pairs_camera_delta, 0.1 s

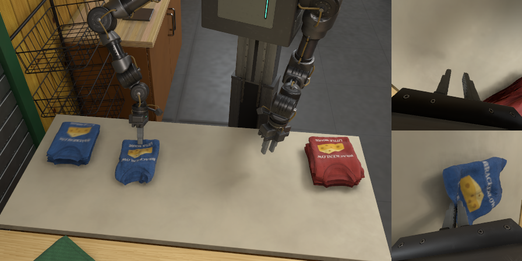R -232 44 1641, -3 96 28, -9 27 -96, 5. L 278 73 1502, -15 77 62, 88 -18 43, 28. Base. Camera 1205, 0 -72 -69

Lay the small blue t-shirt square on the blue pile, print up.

R: position x=+2 y=-7 z=+16 rotation rx=-0.1 ry=+0.0 rz=+0.0 grip=-1 | L: position x=+0 y=+0 z=+0
